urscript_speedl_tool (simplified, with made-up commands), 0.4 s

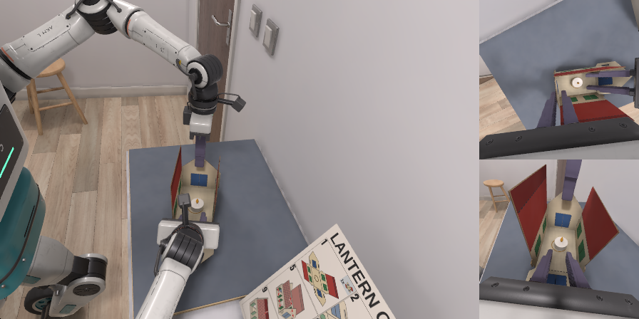R -38 649 473, 1 63 78, 100 0 -1, 34. L -39 546 589, 0 100 -1, 0 -1 -100, 14. Camera 679, 9 67 74, 99 -13 0

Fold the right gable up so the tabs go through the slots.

right: speedl(in_tool([0.000, 0.000, 0.000, 0.00, 0.00, 0.00]), a=5)
right: rq_move(187)
left: speedl(in_tool([0.001, 0.004, 0.001, 0.02, 0.00, 0.02]), a=5)
left: rq_move(228)
